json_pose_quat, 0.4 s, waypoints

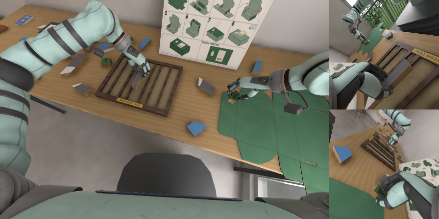R 418 -252 877, 0 0 -100, 58 81 0, 17, tips 12 25 104, 19 55 105, 5 55 105. L 528 125 868, 2 7 -100, 25 97 7, 17, tips 12 -25 104, 20 -55 105, 5 -55 105. Base. Camera 191 -2 1239, 41 3 -91, 5 -100 -2
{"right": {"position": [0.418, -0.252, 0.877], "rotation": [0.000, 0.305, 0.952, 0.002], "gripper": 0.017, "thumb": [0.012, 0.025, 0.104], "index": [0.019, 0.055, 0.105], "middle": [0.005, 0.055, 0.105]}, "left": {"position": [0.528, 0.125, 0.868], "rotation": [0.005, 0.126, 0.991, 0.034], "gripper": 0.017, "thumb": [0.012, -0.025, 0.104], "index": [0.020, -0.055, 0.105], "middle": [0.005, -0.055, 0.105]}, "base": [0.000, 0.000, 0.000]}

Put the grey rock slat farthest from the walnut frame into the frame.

{"right": {"position": [0.418, -0.251, 0.877], "rotation": [0.001, 0.305, 0.952, 0.001], "gripper": 0.002, "thumb": [0.013, 0.039, 0.100], "index": [0.019, 0.047, 0.103], "middle": [0.004, 0.048, 0.103]}, "left": {"position": [0.528, 0.126, 0.868], "rotation": [0.005, 0.126, 0.991, 0.033], "gripper": 0.002, "thumb": [0.014, -0.038, 0.100], "index": [0.019, -0.047, 0.103], "middle": [0.005, -0.048, 0.102]}, "base": [-0.009, -0.031, -0.010]}
